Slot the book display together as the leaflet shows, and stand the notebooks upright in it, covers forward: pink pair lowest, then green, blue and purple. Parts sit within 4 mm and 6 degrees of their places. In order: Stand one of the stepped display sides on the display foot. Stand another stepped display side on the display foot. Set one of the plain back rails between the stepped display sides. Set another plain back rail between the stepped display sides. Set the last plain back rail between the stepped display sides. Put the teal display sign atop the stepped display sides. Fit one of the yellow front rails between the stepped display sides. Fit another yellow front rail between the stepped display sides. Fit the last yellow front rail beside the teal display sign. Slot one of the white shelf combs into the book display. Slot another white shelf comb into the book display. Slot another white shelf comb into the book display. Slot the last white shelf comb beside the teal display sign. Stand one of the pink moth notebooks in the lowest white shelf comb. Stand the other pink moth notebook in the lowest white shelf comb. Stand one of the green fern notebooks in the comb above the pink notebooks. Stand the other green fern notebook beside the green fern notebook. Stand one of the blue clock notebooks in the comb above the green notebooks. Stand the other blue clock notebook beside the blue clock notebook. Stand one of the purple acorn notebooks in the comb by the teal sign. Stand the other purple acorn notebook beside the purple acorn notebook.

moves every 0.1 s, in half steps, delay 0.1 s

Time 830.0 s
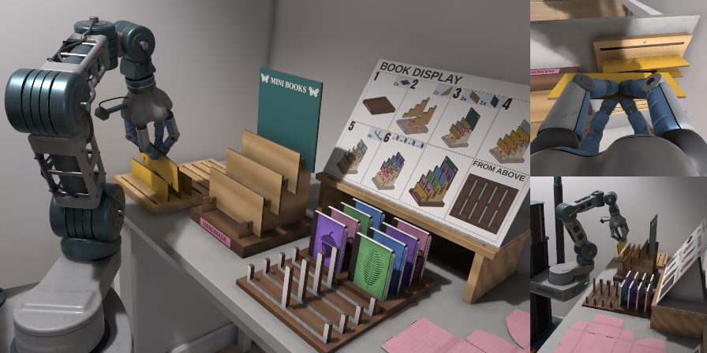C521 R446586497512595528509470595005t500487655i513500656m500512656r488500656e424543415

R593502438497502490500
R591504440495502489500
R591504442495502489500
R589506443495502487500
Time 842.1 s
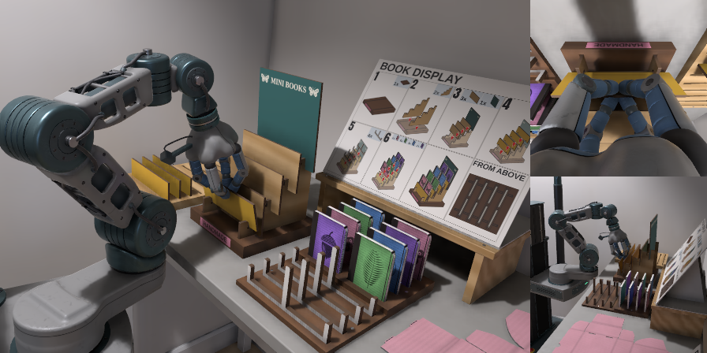C521 R487595472528593523506475597005t500488656i512500656m500512656r488500656e428550402

R500506500
R500510500
hold
hold
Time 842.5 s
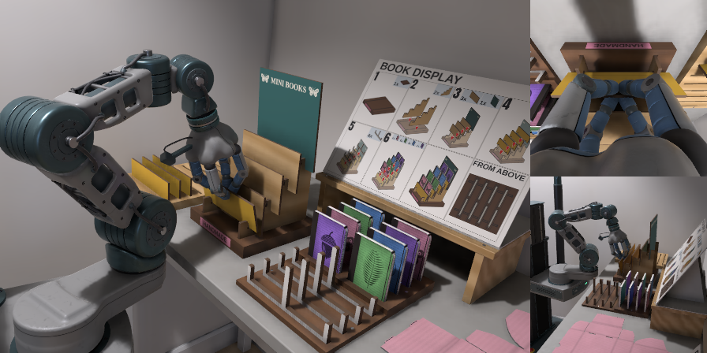C521 R487596472528593523506474597005t500488656i512500656m500512656r488500656e429550401

R500500500
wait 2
Ri467499474r533499475
Ri467499474r533499475
Ri467499474r533499475
R502496500i467499474r533499475
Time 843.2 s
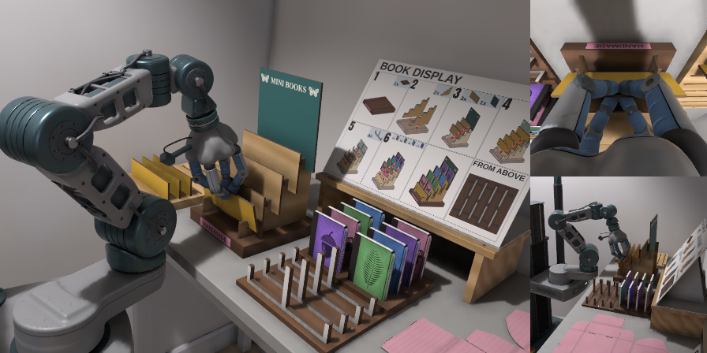C521 R487596472528593523506475597005t500488656i512500656m500512656r488500656e429550401

R502490500i467499474r533499475
R502484502500502500500i467499474r533499475
R500480502i467499474r533499475
R500478500i467499474r533498475
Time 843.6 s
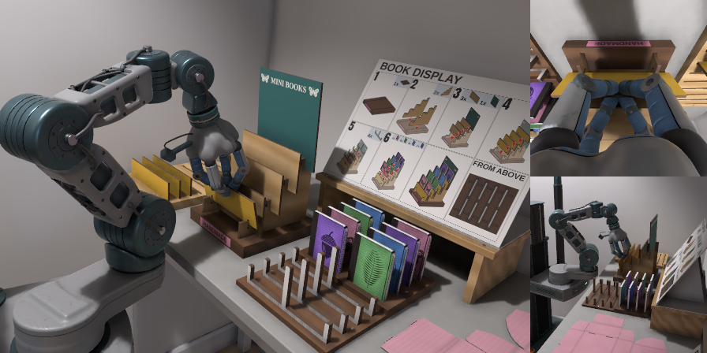C521 R487594472528593523507475597005t500488656i512500656m500512656r488500656e428550403

R500478498i466499473r533498475
R498484500i466498473r533498475
Ri466498473r533498475
R500498498i466498473r533498475
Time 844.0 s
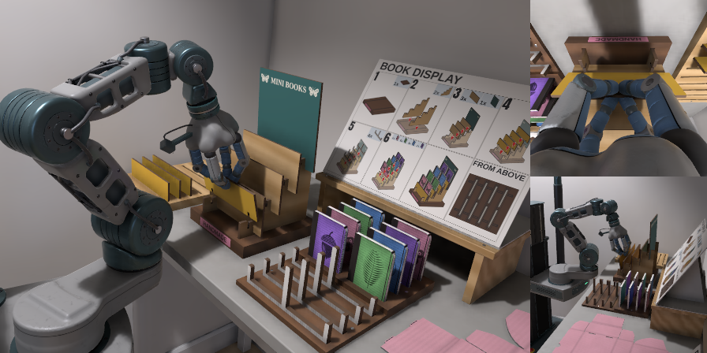C521 R487590472528593523506475597005t500488656i512500656m500512656r488500656e426549406

Ri466498473r533498475
Ri466498473r533498475
R500504500i466498473r533498475
R502508500i466498473r533498475
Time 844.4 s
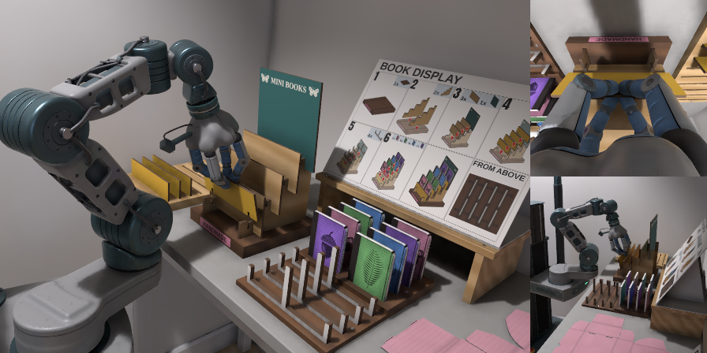C521 R487590472528593523507475597005t500488656i512500656m500512656r488500656e426549406

R502510500500498502500i466498473r533498475
R502510500i466498473r533498475
R500510500i466498473r533498475
R498512500i466498473r533498475
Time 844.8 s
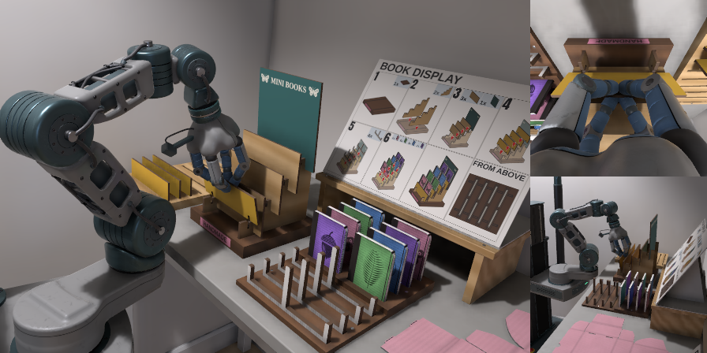C521 R488592472527594523506475597005t500488656i512500656m500512656r488500656e428549404

R500512500i466498473r533498475
R500512500i466498473r533498475
R498512498i466498473r533498475
R498510498i466498473r533498475
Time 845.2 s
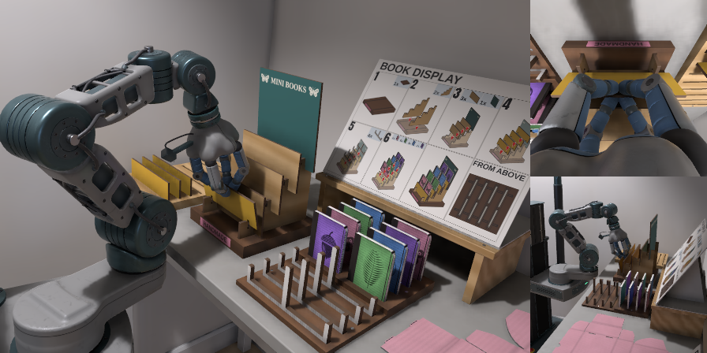C521 R487595472527594523506475597005t500488656i512500656m500512656r488500656e429550402

R500508500i466498473r533498476
R502506500t500521488i466498473r533498476
R500504500i466498473r533498476
Ri466498473r533498476
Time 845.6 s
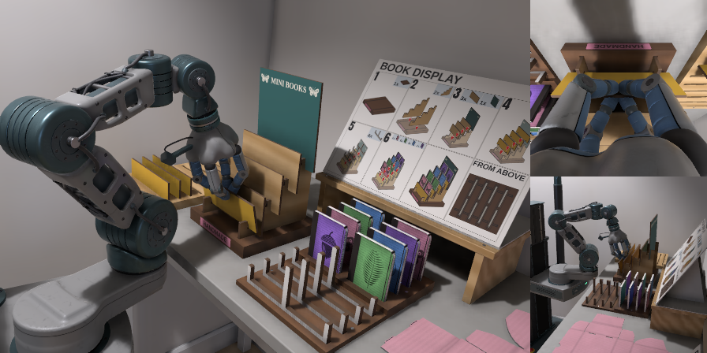C521 R487596472527594523506475597005t500488656i512500656m500512656r488500656e429550401

Rt500521487i466498473r533498475
Ri466498473r533498475
R500500500i466498473r533498475
Ri466498473r533498475
Ri466498472r533498475
Ri466498472r533498475
Rt500518490i470498478m500472481r529498480
Rt500508496i486499492m500487493r513499493
R502502500t500499500i501500500m500501500r499500500
Rt500497500i503500500m500503500r497500500
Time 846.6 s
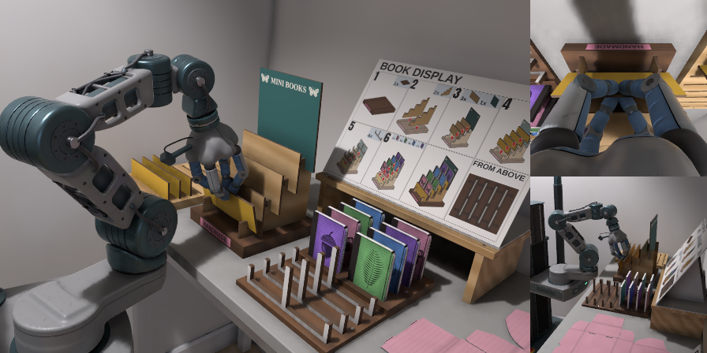C521 R487596472527594523506475597006t500487656i513500656m500513656r488500657e429550401

R500504500500500498500t500496500i504500500m500504500r496500500
R500504500502500496500t500493500i507500500m500507500r493500500
R498502500505500494500t500492500i508500500m500508500r492500500
R498496498509500491500t500494501i506500501m500508501r491500501
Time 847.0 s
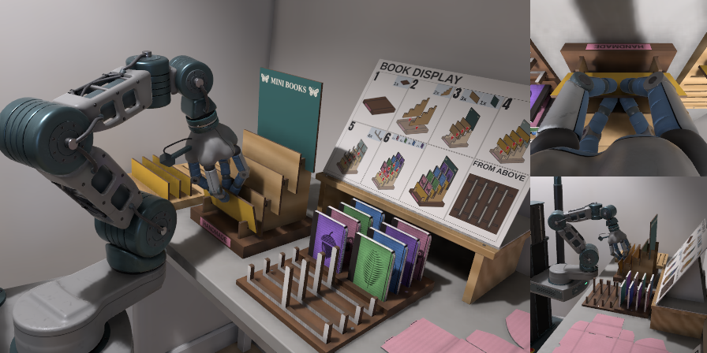C521 R487597472528593523506474596015t500482657i518500656m500517656r483500657e429551400

R494490497514500485500t500498501i502500501m500508501r492500501
R494488495516500480500m500505501r494500501
R496486496519500476500t500501500m500502501r496500501
R498490498512500483500m500499501r499500501
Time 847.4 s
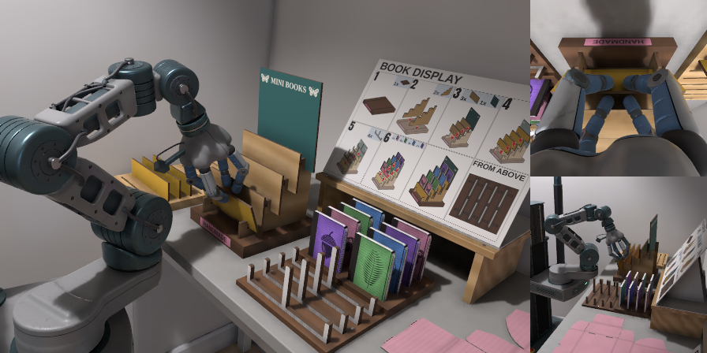C521 R486595471537587532502465594028t500477657i523500657m500525657r475500657e423558396

R498496498505502492500t500502499i497500499m500498499r502500499
R500500500t500506498i492500497m500492497r509500497
R500500500500500500500t500501500i499500500m500498500r501500500
Rt500502500i496500499m500495499r504500499
